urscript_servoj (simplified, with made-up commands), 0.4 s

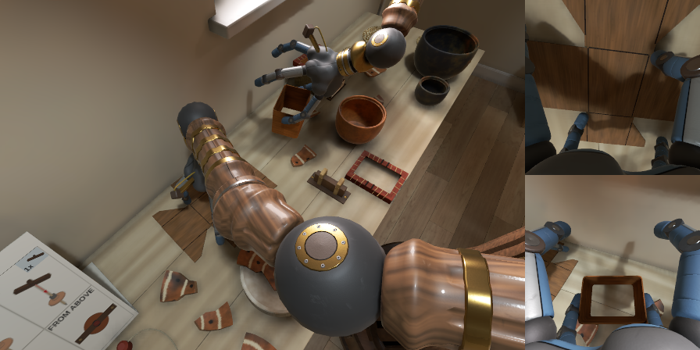R joints 59 95 -131 129 1 -64 -109, 688 -308 189, 82 -5 -57, -45 -68 -59, 170, tips 0 -95 179, 94 0 179, 0 95 179, -95 0 178. L joints 6 71 -98 52 79 -74 -107, 791 -9 18, -2 4 -100, 91 41 0, 145, tips 0 88 178, 142 0 160, 4 -76 178, -142 0 160. Torso joints 411. Base. Camera 546 334 720, 17 -53 -83, -96 -29 -2
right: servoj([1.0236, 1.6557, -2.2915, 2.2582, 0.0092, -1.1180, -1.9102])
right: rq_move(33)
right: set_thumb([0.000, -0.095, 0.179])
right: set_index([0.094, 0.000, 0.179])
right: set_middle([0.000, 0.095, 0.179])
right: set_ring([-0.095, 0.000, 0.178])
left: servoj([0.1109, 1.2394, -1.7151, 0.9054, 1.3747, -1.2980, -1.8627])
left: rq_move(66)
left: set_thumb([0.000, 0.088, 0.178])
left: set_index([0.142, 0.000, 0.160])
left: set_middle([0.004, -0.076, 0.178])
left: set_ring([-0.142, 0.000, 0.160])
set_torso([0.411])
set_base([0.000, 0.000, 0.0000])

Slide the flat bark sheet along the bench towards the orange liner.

right: servoj([1.0231, 1.6565, -2.2909, 2.2584, 0.0108, -1.1178, -1.9105])
right: rq_move(53)
right: set_index([0.095, 0.000, 0.179])
right: set_middle([-0.005, 0.086, 0.181])
right: set_ring([-0.086, 0.006, 0.180])
left: servoj([0.0630, 1.2234, -1.6921, 0.9175, 1.3489, -1.3080, -1.6096])
left: rq_move(71)
left: set_thumb([0.000, 0.084, 0.179])
left: set_index([0.142, 0.000, 0.161])
left: set_middle([0.000, -0.076, 0.179])
left: set_ring([-0.143, 0.000, 0.160])
